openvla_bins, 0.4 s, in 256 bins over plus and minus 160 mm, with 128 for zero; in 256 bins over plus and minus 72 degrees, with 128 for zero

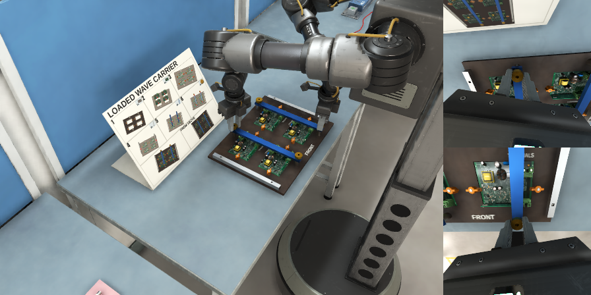R 356 -83 1433, 1 69 72, 37 -67 64, 22. L 46 -79 1433, 2 69 72, 78 -46 42, 22. Base. Camera 1049, -1 -69 -73

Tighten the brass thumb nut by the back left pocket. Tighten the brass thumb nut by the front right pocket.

128 128 128 129 178 180 1 128 128 128 129 187 191 1 128 128 128
